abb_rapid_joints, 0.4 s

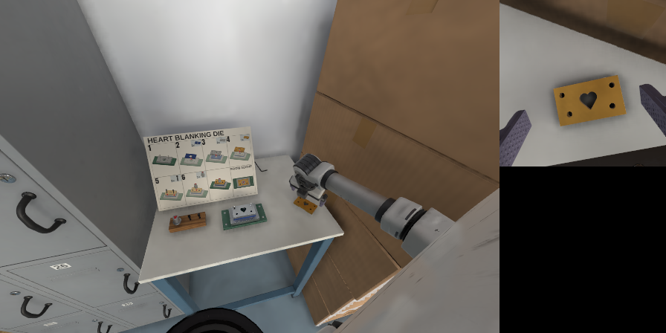R joints 112 102 -95 115 -106 73 78, 534 -451 70, 16 -40 -90, -94 -34 -2, 110. Torso joints 622. Base. Camera 246 -40 575, 69 -36 -63, -47 -89 0
MoveAbsJ [112.0,102.0,-94.8,115.3,-106.0,72.9,78.0], vmax, fine, tool0;
g_MoveTo 110.0;
Set_torso [622.0];
Set_base [0.0,0.0,0.0];

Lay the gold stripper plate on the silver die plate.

MoveAbsJ [111.7,101.4,-95.6,115.0,-106.8,72.6,78.3], vmax, fine, tool0;
g_MoveTo 102.0;
Set_base [-0.1,0.0,0.0];
